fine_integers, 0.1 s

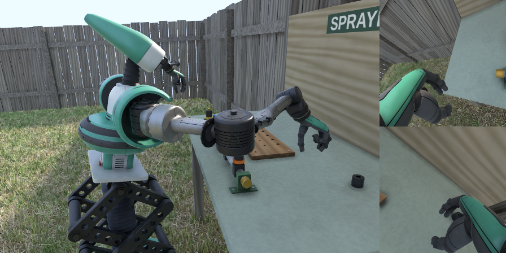R 622 -361 106, 0 0 -100, 94 -33 0, 51, tips 15 14 125, 24 80 126, 7 80 126, -10 41 66, -22 39 60. L 459 476 214, 0 -1 -100, -92 -38 0, 30, tips 15 -24 124, 24 -69 126, 6 -69 126, -10 -40 66, -22 -39 60. Base. Camera -117 -974 485, 38 87 -31, 91 -41 -5
62177,-36111,10615,-25589,-18163,-21,5129,1525,1373,12464,2365,8013,12559,659,7990,12557,-1003,4061,6593,-2171,3935,5977,45870,47567,21373,26093,-17393,24,2983,1467,-2445,12418,2387,-6933,12572,647,-6920,12565,-956,-4014,6604,-2152,-3925,5951,0,0,0

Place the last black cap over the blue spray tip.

64653,-40935,9026,-25979,-17782,-84,5104,1530,1359,12464,2362,8031,12560,656,7995,12553,-1014,4028,6638,-2150,3937,5987,45883,47575,21368,26094,-17392,22,2971,1487,-2468,12418,2385,-6940,12570,645,-6927,12562,-956,-4016,6617,-2138,-3925,5956,4,4,3
